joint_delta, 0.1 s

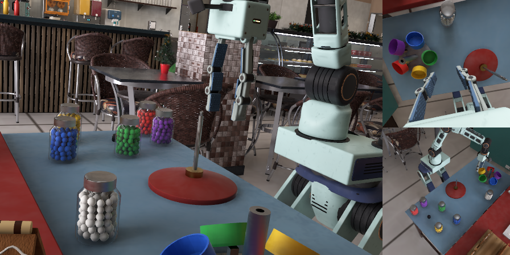R joints -10 20 13 88 -5 73 20, 492 170 256, 0 -1 -100, 8 -100 1, 62. Torso joints 286. Base. Camera 940 788 383, -51 -83 -23, -86 50 11

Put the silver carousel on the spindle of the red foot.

R453553510445486500545500 B500500500
